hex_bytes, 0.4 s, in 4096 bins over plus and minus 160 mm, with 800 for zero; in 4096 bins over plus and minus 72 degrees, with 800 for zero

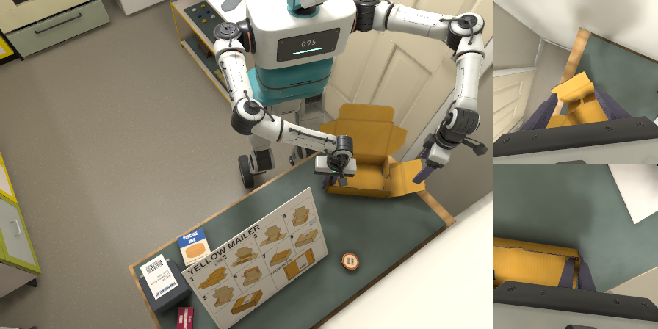R 263 1133 540, 0 100 0, -99 0 10, 9. L 551 1006 539, 0 100 0, -46 0 -89, 92. Base. Camera 1961, -2 87 49, 100 3 0

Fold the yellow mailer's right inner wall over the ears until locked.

800800800800800800F01A1A7DA8BA7FF804CB5E3E800800800
